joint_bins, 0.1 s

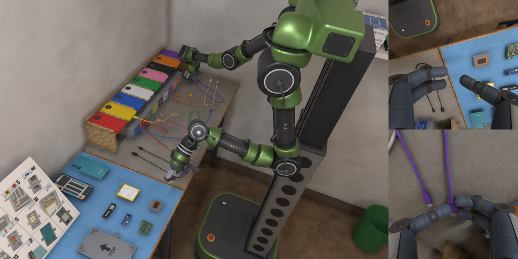R joints 20 36 41 -42 -85 -70, 595 -490 12, 4 -7 -100, 53 85 -4, 7, tips 0 -12 129, 12 12 131, -12 12 130. L joints 12 -26 133 -33 -81 -123, 329 333 121, 8 1 -100, 34 94 3, 19, tips 0 18 129, 12 -17 131, -12 -17 131. Torso joints 749. Base. Camera 67 1012 1063, 22 -70 -68, -92 -38 9

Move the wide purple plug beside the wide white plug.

133 127 133 130 120 130 0 128 128 128 128 127 127 128 128 128 128 128 128 128 128 128 37 128 128 128 128 128 128 128 128 128 128 128 128 128
